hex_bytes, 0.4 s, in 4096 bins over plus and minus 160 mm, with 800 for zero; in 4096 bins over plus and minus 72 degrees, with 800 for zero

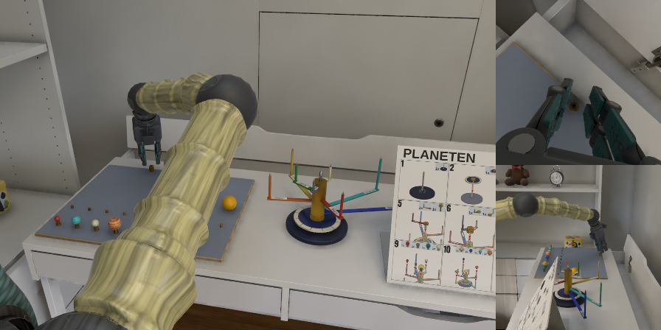R -310 611 1244, -8 94 34, 97 0 23, 29. Camera 669, 0 46 89, 100 0 0

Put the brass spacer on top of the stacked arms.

7AA7FE8DF800800800BE0
